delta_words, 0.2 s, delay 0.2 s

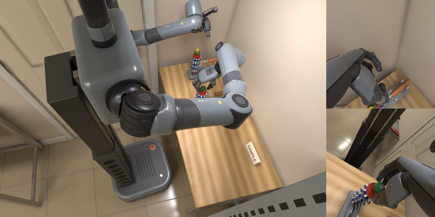R 187 915 627, -1 100 4, -100 0 -7, 32, tips 16 22 124, 26 71 124, 6 72 125, -13 40 66. L 228 830 920, 44 87 -22, -4 -23 -97, 17, tips 17 -23 108, 26 -69 109, 6 -44 75, -13 -40 66. Base. Camera 1129, -1 87 49, 100 2 0

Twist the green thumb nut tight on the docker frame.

R left 1 up 1 tipnear 1 ccw 10 close 1t500501500i500500500m500501500r500500499 L left 1 tipaway 0 open 1t500500500i501500500m500500500r500500500 B500500500
